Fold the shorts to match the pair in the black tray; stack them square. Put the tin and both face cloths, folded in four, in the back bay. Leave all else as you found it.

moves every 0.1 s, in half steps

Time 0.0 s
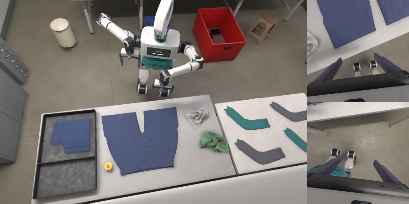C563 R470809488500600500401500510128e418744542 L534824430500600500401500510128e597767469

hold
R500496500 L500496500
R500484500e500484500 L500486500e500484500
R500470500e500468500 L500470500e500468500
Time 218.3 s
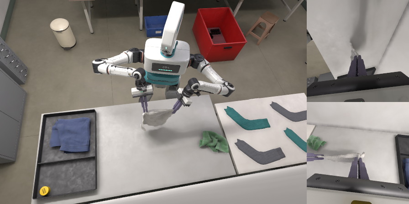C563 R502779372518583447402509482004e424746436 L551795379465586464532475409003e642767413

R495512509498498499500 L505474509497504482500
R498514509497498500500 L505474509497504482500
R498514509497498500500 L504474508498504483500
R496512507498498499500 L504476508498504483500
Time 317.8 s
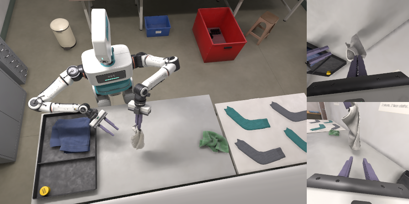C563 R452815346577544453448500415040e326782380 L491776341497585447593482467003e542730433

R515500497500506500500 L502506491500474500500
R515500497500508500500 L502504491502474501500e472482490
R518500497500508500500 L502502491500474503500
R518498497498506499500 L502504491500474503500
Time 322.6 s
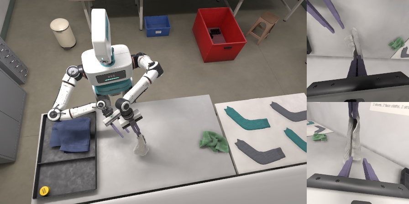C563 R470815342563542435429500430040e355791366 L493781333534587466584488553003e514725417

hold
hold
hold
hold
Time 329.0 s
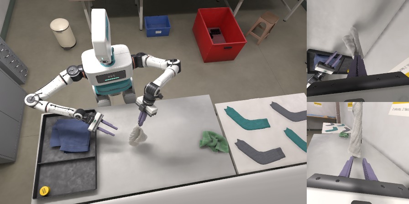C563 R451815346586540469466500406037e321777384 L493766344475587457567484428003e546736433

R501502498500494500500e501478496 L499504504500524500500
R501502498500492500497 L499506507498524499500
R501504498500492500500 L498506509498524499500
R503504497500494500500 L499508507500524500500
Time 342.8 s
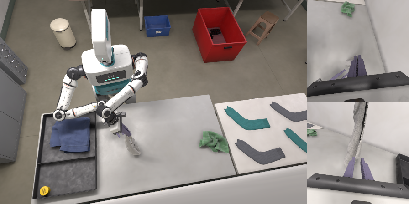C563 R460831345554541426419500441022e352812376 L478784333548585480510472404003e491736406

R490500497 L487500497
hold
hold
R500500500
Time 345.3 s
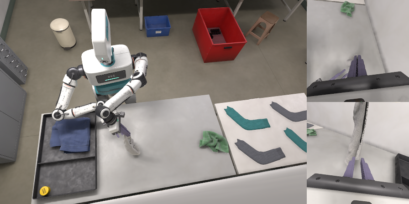C563 R459831344554541426419500441022e350812377 L477784333548585480510472404003e490736406

hold
hold
hold
hold
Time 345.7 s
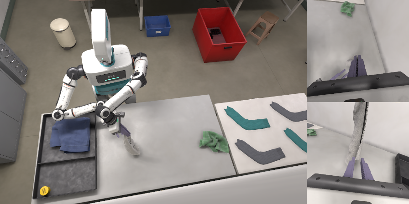C563 R459831344554541426419500441022e350812377 L477784333548585480510472404003e490736406

hold
hold
hold
hold
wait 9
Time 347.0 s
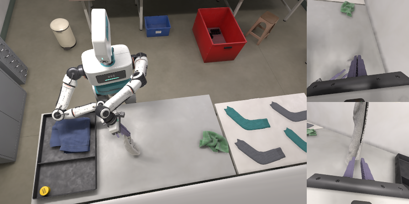C563 R459831344554541426419500441022e350812377 L477784333548585480510472404003e490736406

R504500501500502500500
R507500501500506500500
R513502500500510500500
R516502500500512500503
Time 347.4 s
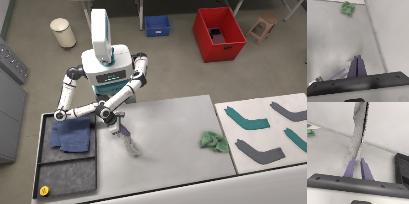C563 R461831344551541424417500444022e354814376 L477784333548585480510472404003e490736406

R517504501498516499500
R516504503498516499500
R514504501497516500500
R511504499497516500503
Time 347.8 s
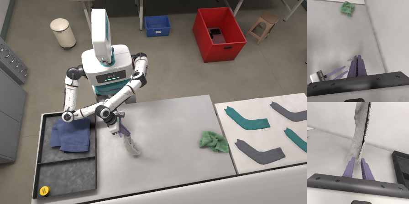C563 R464832345542539418411500455025e366819377 L477784333548585480510472404003e490736406

R507506501498518499500
R504506501498516499500
R503506500498514499500
R501506496500512500500
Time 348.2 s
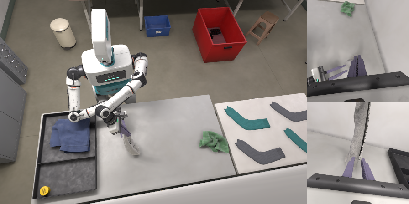C563 R465833345532538413406500466026e375822379 L477784333548585480510472404003e490736406

R500508487500510500500
R499508479500506500500e505496497
R500510474500504500500e498492493
R499510473
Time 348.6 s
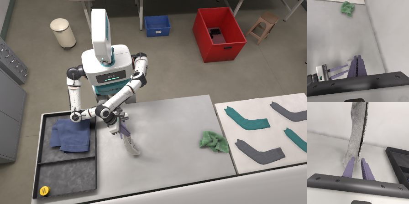C563 R465835340527538411404500471026e377822378 L477784333548585480510472404003e490736406

R500508474
R499508476
R497508479
R497508482
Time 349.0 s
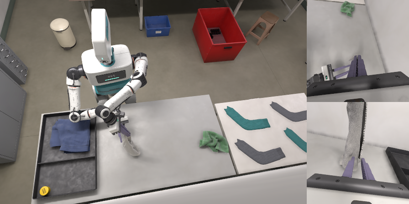C563 R465837335526538411404500472026e375821378 L477784333548585480510472404003e490736406

R499506486
R498504490
hold
hold
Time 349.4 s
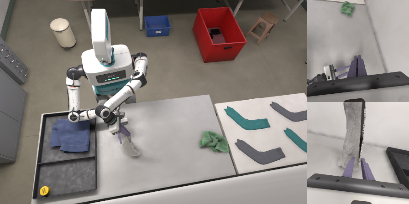C563 R465838333526538411404500471026e374821378 L477784333548585480510472404003e490736406

R500500500500502500490
hold
hold
R500500500500498500497
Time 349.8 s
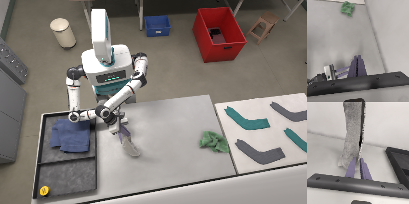C563 R465838333525538411404500472016e374821378 L477784333548585480510472404003e490736406

hold
hold
hold
R500498500500502500493
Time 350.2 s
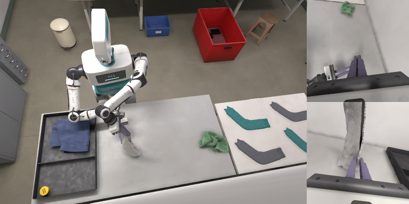C563 R465838333526538411404500471014e374821378 L477784333548585480510472404003e490736406

R500500500500502500493
R500500500500500500495
hold
hold
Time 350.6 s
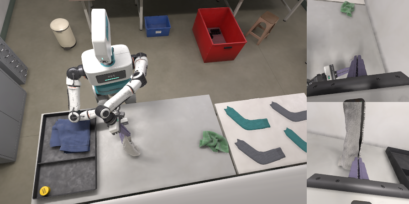C563 R465838333526538411404500472002e374821378 L477784333548585480510472404003e490736406

hold
hold
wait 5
R501498506500498500500 L502498501
R501496511500496500500 L502496504499498502500
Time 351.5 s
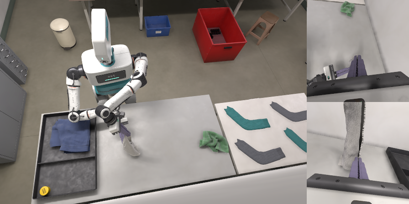C563 R465838334527538412404500471002e374821378 L477784333548585480510472405003e490736406

R499496517502494501500 L502496504499498504500
R498496522502492501500 L503494505
R498494524502490501500e482492493 L502494507499500504500
R498490527502488501500 L504492508e515484513
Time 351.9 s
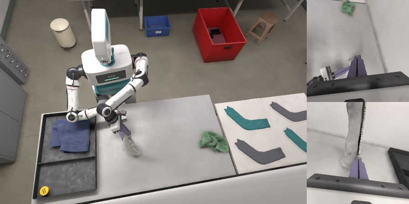C563 R464836339533539414407500464002e371820377 L478782335546586479511471405003e493734407

R497488532504486501500 L505490509498498506500e518484510
R496486536504482501500 L507488511498498506500
R495484535503480503500 L507490511498498506500
R495484535505480504500 L505490512498498506500
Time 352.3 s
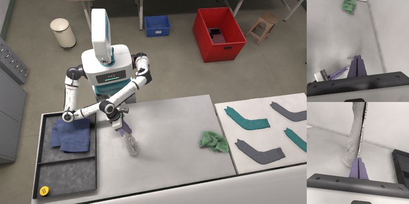C563 R463833346544542421412500452002e365818377 L479780337542588478513470405003e497731409

R495482532505480504500 L505488512496500507500
R496482527504480501500 L508488512496500507500
R495480519504478501500 L508488512498498509500
R494480513505478504500 L505490512498498509500
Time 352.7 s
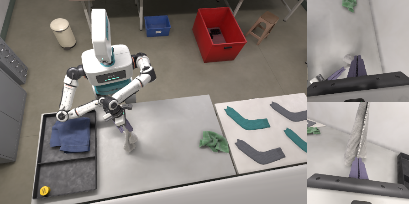C563 R462829352554546430421500439002e357814376 L481778340537590476515469406003e504729411

R492480506505480507500 L507490514498498506500
R487480500505482509500 L508490512498498506500
R480478496505482509500 L507488511498498506500
R474476497504482511500 L507488514498500506500
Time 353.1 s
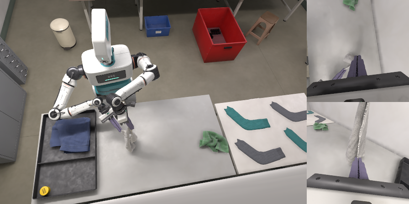C563 R458824352560552440430497428002e348805374 L482775342533591475517468407003e509727414

R468474495505482512500e449440496 L507488514496500507500
R467474493505482512500e443440503 L507490514496498507500
R465474492505482512500e448444509 L507492511499498507500
R464476494504482511500e449448515 L507492511498498506500
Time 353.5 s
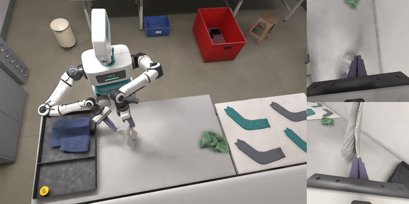C563 R451818350563560450441494419002e337793374 L484773345529592473519467408003e514726416

R465476492504482511500 L507492511496498507500
R468474492505482512500 L505494512496498507500
R474476491505484512500 L505498512498500506500
R479478493503484513500 L508500512498500506500
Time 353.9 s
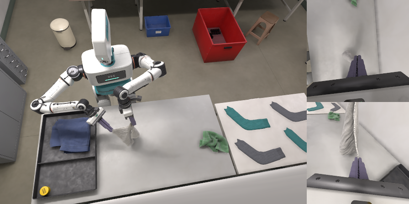C563 R444813348563567460453492412002e329784378 L485772348524592471521465409003e520726419

R481478492500484516500 L507500511498498506500
R480478489499486517500 L507502511496498507500
R482480488499486517500 L507504511498500506500
R485480487499486517500 L507504511499498507500
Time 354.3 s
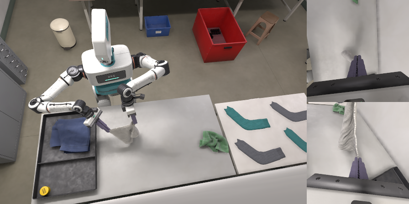C563 R440808346558574467464486408002e328778377 L487773350520593469523465409003e525726422

R483480486499486514500 L507506511498498506500
R483480486499486514500 L507508511498500506500
R486480489497486516500 L505506509498500506500
R488480490499484517500 L507506511498498506500
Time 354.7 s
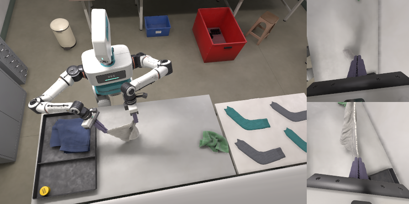C563 R437803343553580472476482405002e331775375 L488774352516593468525464410003e530728424

R489478491499486517500 L505508512498498506500
R492478494497486516500 L505508512496498507500
R494478495494486516500 L507506511496498507500
R496478499494486516500 L507506511498500506500
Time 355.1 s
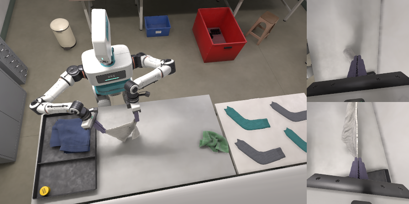C563 R435798342546585475489477403002e336771372 L489776355512593465528464411003e535729427

R497476500494488516500 L507508511498500506500
R497476497493488515500 L507508511498498506500
R498476499490488515500 L507508511499498507500
R497474500490488515500 L505510512498500509500
